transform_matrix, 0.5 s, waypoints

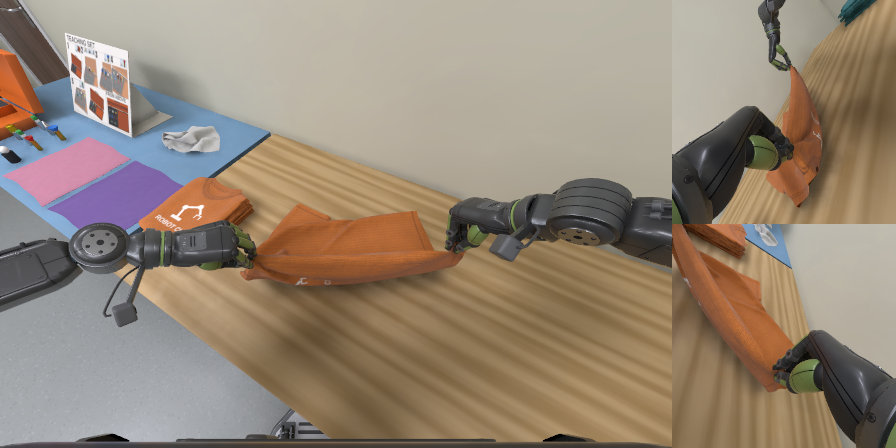R 401 -234 164, 3 0 -100, 87 49 3, 0, tips 16 40 125, 24 51 126, 3 47 125, -13 47 121, -27 49 109. L 380 177 133, 29 -36 -89, -16 90 -42, 0, tips 13 -41 124, 20 -46 124, 3 -49 126, -12 -47 121, -27 -49 109. Base. Head 0 50. Camera 99 0 590, 64 0 -77, 0 -100 0
right matrix: -0.491 0.870 0.030 0.401 0.871 0.492 0.001 -0.234 -0.014 0.027 -1.000 0.164; gripper: 0.000; thumb: 0.016 0.040 0.125; index: 0.024 0.051 0.126; middle: 0.003 0.047 0.125; ring: -0.013 0.047 0.121; little: -0.027 0.049 0.109
left matrix: -0.944 -0.160 0.287 0.380 -0.262 0.895 -0.360 0.177 -0.200 -0.415 -0.888 0.133; gripper: 0.000; thumb: 0.013 -0.041 0.124; index: 0.020 -0.046 0.124; middle: 0.003 -0.049 0.126; ring: -0.012 -0.047 0.121; little: -0.027 -0.049 0.109
base: 0.000 0.000 0.000
head: 0.000 0.873

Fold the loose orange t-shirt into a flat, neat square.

right matrix: -0.495 0.863 -0.099 0.341 0.869 0.490 -0.067 -0.236 -0.010 -0.119 -0.993 0.108; thumb: 0.019 0.069 0.112; index: 0.019 0.034 0.118; middle: 0.004 0.041 0.121; ring: -0.013 0.048 0.122
left matrix: -0.967 -0.165 0.194 0.319 -0.223 0.916 -0.333 0.174 -0.123 -0.365 -0.923 0.078; thumb: 0.018 -0.067 0.112; index: 0.019 -0.035 0.119; middle: 0.005 -0.040 0.121; little: -0.028 -0.050 0.109
head: 0.017 0.871
